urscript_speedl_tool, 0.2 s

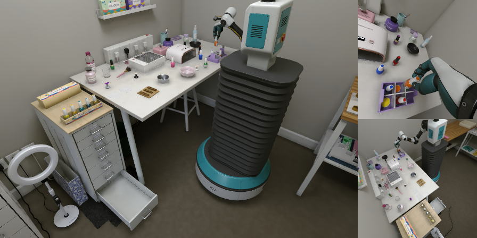R 301 542 1722, -2 100 5, -37 -5 93, 9, tips 14 34 124, 24 58 126, 6 58 125, -10 42 56, -22 42 51. Base. Camera 1456, 1 62 78, 100 -1 0

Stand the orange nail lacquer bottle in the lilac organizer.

speedl(in_tool([-0.002, -0.017, 0.146, -0.15, 0.17, 0.01]), a=5)
rq_move(255)
set_thumb([0.000, 0.000, 0.000])
set_index([0.000, 0.000, 0.000])
set_middle([0.000, 0.000, 0.000])
set_ring([0.000, 0.000, 0.000])
set_little([0.000, 0.000, 0.000])
set_base([0.000, 0.000, 0.00])
